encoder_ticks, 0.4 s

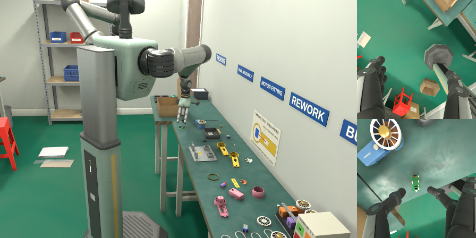R joints 95 -6 -126 74 -58 16 -40, 526 35 68, -3 -3 -100, -84 -53 4, 46, tips 0 -33 145, 23 101 131, 0 31 146, -23 101 131. L joints 19 135 -16 130 -66 36 -146, 314 465 375, 0 0 -100, 0 -100 0, 126, tips 0 76 145, 23 -74 147, 0 -74 147, -23 -74 147. Torso joints 797. Base. Camera -759 -1164 727, 67 65 -35, 71 -71 4
3130,1983,614,2893,1394,2227,1592,46,0,-33,145,23,101,131,0,31,146,-23,101,131,2266,3581,1862,3527,1300,2459,384,126,0,76,145,23,-74,147,0,-74,147,-23,-74,147,797,0,0,2048

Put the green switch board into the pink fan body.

3112,1980,607,2884,1401,2216,1597,46,0,-33,145,23,103,129,0,30,147,-23,103,129,2266,3581,1862,3527,1300,2459,384,126,0,76,145,23,-74,147,0,-74,147,-23,-74,147,797,0,0,2048
